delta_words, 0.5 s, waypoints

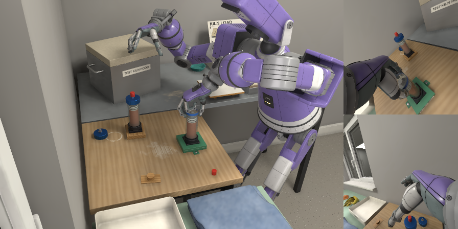R -93 456 1192, 12 62 -77, -84 -35 -41, 96, tips 15 -12 123, 21 106 124, 4 106 125, -13 107 122. L 82 667 1073, 1 100 0, 100 -1 -1, 42, tips 16 -18 124, 24 -75 125, 6 -74 125, -10 -40 61. Base. Camera 818, 0 53 85, 100 0 0

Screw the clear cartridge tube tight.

R right 0 L down 1 cw 48 close 15t501486498i499508499m500506498r500499496 B500500500
